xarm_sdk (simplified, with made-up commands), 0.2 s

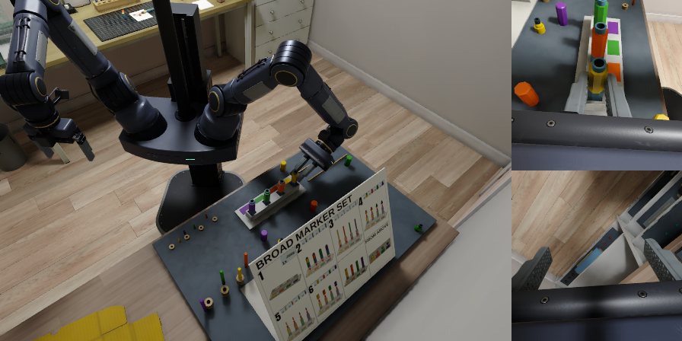R 390 -200 1077, 0 0 -100, 0 100 0, 110. L 289 458 934, 60 -63 -50, -73 -69 0, 19. Base. Camera 905 366 1726, -62 -4 -78, -9 100 2
right.set_servo_cartesian([389.9, -199.6, 1077.5, -179.9, -0.1, -180.0])
right.set_gripper_position(850)
left.set_servo_cartesian([288.7, 458.2, 934.1, -179.6, -59.9, -46.9])
left.set_gripper_position(150)
base.move(0.0, 0.0, 0.0)

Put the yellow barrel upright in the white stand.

right.set_servo_cartesian([389.7, -199.8, 1077.5, -180.0, -0.1, -180.0])
left.set_servo_cartesian([288.6, 458.2, 929.2, -179.7, -59.9, -46.8])
left.set_gripper_position(128)
base.move(0.1, -0.1, 0.0)
